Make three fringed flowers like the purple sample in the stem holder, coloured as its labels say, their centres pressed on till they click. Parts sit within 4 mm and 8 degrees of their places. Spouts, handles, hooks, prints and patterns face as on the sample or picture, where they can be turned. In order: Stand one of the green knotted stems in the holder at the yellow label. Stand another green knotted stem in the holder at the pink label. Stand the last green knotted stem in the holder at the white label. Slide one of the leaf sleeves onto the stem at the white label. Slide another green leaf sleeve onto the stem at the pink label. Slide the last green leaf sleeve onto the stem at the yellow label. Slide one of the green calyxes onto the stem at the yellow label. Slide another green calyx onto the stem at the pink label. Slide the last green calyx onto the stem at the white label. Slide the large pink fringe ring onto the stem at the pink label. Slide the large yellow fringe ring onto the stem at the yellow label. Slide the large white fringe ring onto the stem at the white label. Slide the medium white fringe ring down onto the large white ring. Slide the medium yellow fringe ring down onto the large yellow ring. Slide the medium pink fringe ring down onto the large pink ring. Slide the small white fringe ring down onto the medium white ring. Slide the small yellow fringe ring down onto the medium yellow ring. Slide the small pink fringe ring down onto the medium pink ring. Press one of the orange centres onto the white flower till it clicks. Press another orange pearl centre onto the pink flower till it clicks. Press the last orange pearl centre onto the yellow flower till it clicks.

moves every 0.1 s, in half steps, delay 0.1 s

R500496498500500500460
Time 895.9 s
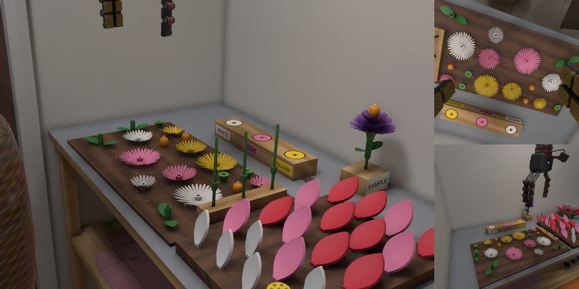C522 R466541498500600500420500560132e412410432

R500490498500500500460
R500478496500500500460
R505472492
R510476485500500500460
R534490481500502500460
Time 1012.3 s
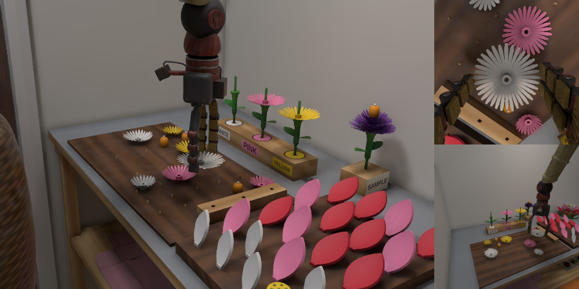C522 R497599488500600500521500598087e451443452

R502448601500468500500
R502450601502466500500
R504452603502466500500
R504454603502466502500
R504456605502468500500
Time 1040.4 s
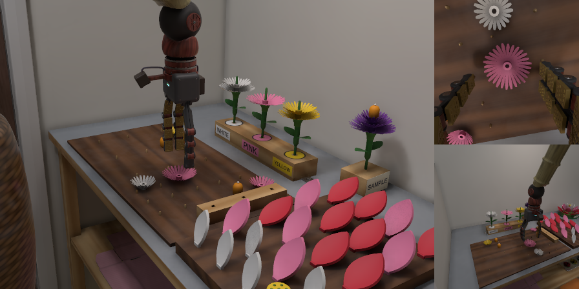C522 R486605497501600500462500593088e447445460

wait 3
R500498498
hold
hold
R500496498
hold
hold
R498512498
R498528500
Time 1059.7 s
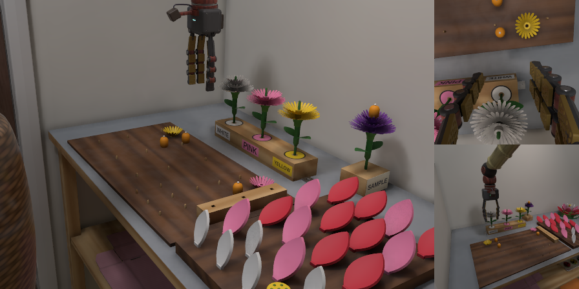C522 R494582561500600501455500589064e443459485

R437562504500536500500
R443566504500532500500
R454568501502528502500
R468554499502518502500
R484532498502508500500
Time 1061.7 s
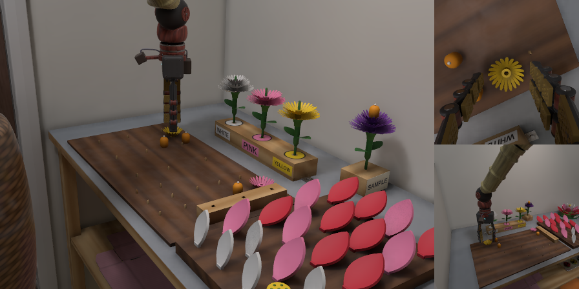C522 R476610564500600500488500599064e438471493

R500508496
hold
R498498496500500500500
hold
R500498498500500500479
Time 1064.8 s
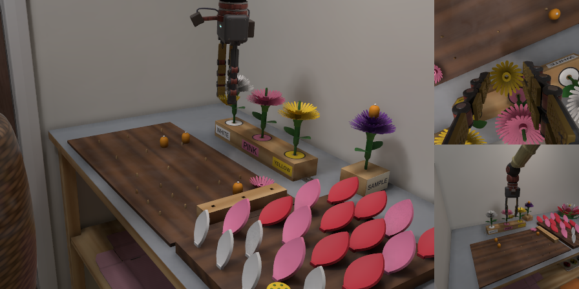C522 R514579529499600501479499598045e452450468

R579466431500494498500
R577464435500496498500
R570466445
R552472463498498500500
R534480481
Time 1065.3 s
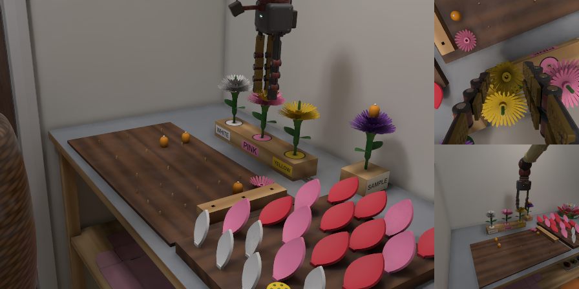C522 R534571513499600501476499597045e460448459

R513486493
hold
hold
hold
hold
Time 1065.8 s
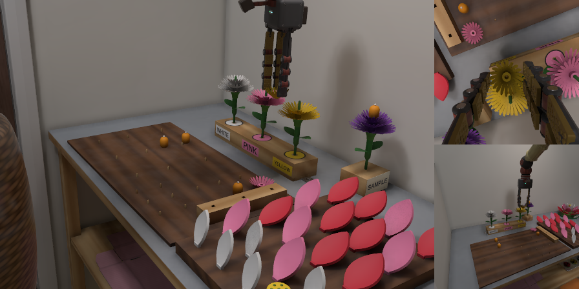C522 R537569511500600500475500597045e462449457

R498498500
hold
R496498502
hold
hold
hold
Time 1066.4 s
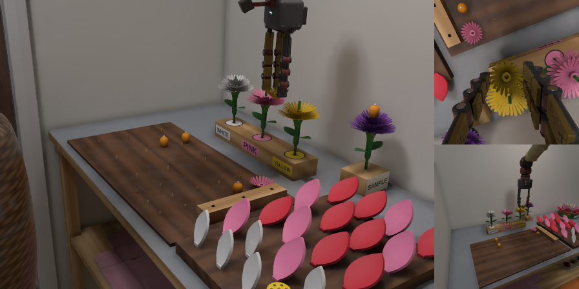C522 R537569512500600500475500597045e462449457

R516498504
R535500512
R551502517
R556500520
R545500512
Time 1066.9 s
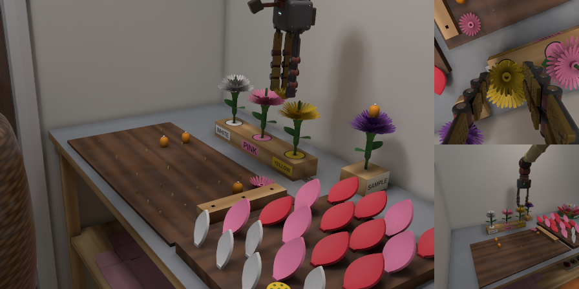C522 R543570514499600500475500597045e466454459

R527498507
R508502503
R500506502
R496512500
R498516498
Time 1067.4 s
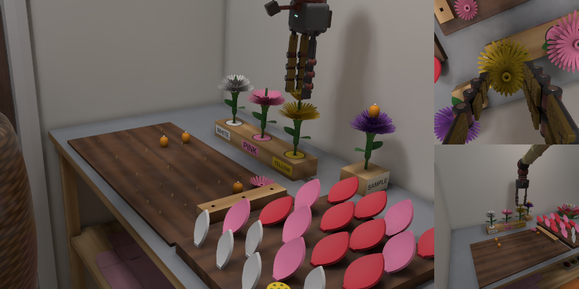C522 R551572516499600500475500597045e471461461

R496518496
R496518496
R496512496
R496504498500500498519
R496500498
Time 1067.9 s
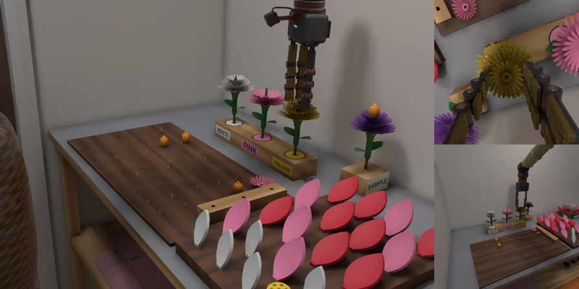C522 R551577515499600500475500597045e471463461

R496496500500500500500
hold
hold
hold
hold
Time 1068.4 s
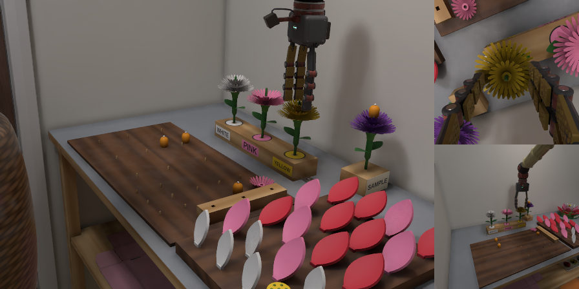C522 R551577515500600500475500597064e472463461

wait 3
R496496498
hold
hold
R496494500
hold
R494496499
R480496494
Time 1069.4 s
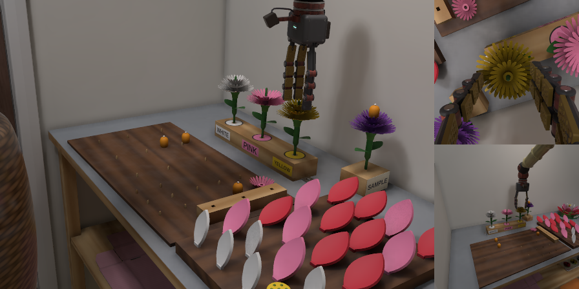C522 R550577515500600500475500597064e471462461

R463492488500502500500
R438488478500508500500
R419486466500516500500
R420492454500526500500
R435500449500534500500
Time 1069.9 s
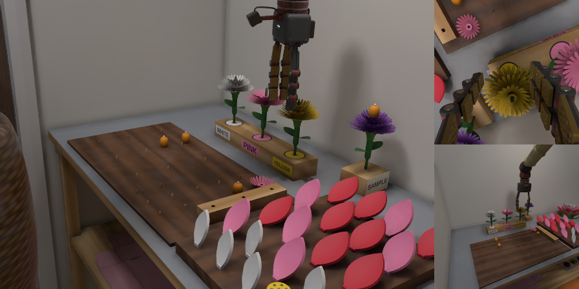C522 R539576511500600500481500598064e465453458

R455514445500540500500
R473526443500542500500
R487540446500542502500
R497548451500540502500
R502556462498540500500
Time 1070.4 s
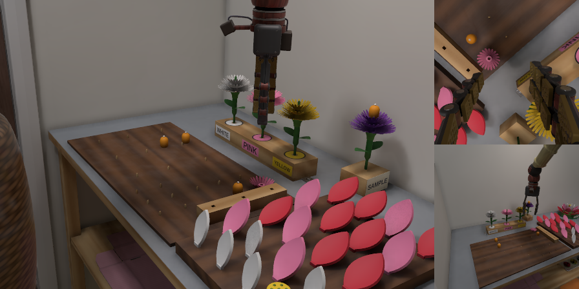C522 R529581497500600501515499599064e460446452

R501562468498540500500
R499570474500540500500
R498568478500538498500
R496558483500526498500
R493542491500512498500
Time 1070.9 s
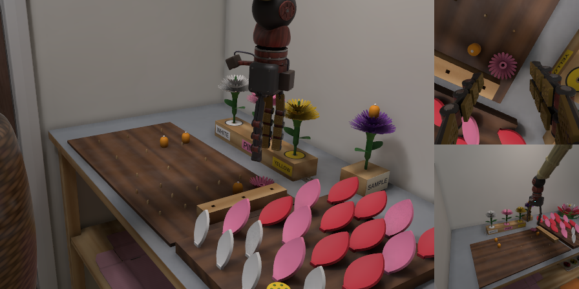C522 R530599489500600500549500587064e466454451

R494520495500504500500
hold
hold
hold
R500510500500500498500
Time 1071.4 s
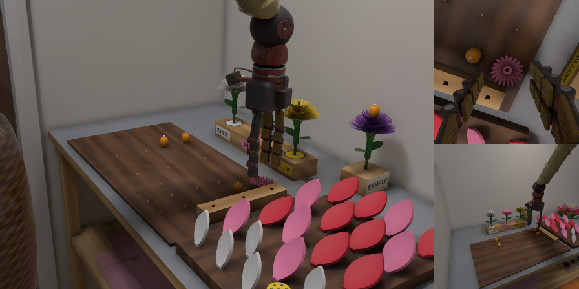C522 R529605488500600500554500584064e468458452

R502524502
R500534500
R498530500
R496520500
R496508500
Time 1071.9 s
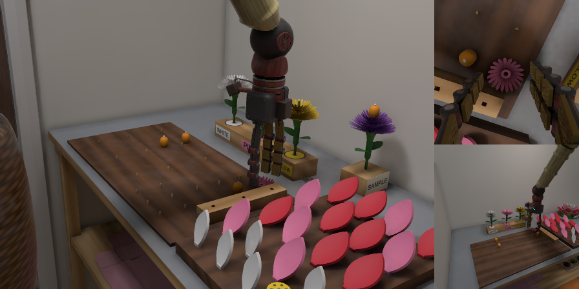C522 R530611488500600500554500584064e470462453

hold
hold
R498496500500500500479
hold
hold
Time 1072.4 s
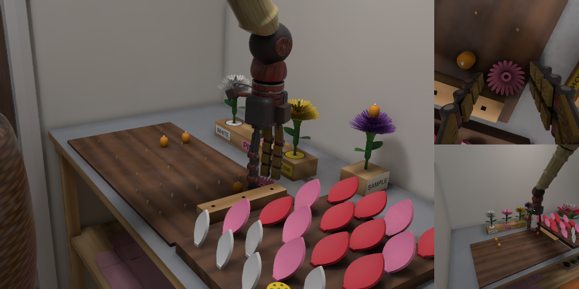C522 R530613488500600500554500584064e471463453

hold
hold
hold
hold
hold
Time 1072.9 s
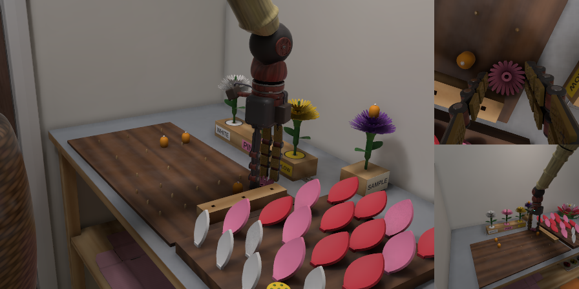C522 R530613488500600500554500584050e471463453

hold
hold
hold
hold
R498484500
R496464504
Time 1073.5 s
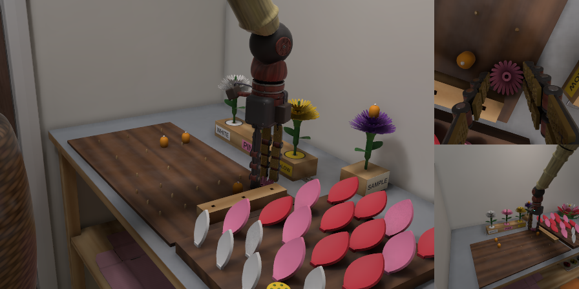C522 R530613488500600500554500584046e471463453

R488438521500494498500
R478422542500486500500
R472416564500476500500
R468422575500466500500
R468432579500462500500
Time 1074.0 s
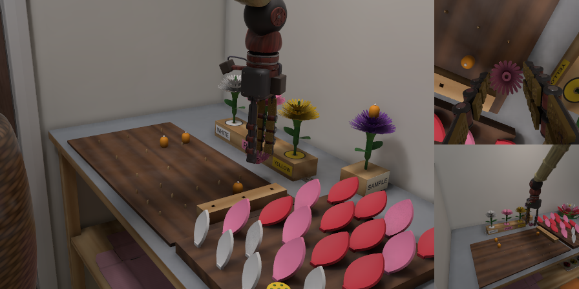C522 R526598496501600501546499589045e464454455

R470436577500462500500
R472438578500462500500
R474440578500460502500
R476442580500460502500
R480442584500462500500
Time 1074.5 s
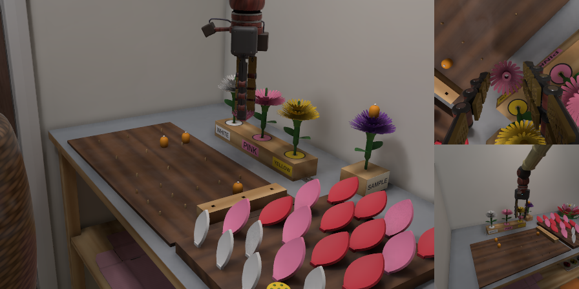C522 R519582517501600500513500599045e455448462

R489444587500464500500
R500448582502468500500
R514464560502480500500
R521480532
R515492510
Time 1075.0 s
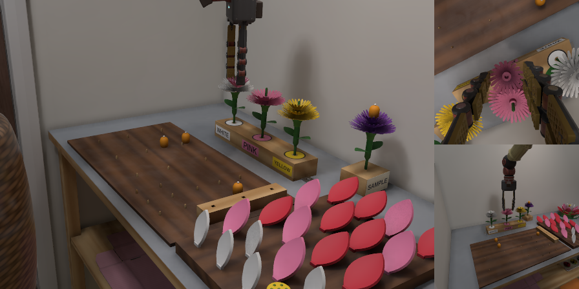C522 R518569538501600500484500599045e452450470

R506494501
hold
hold
hold
hold
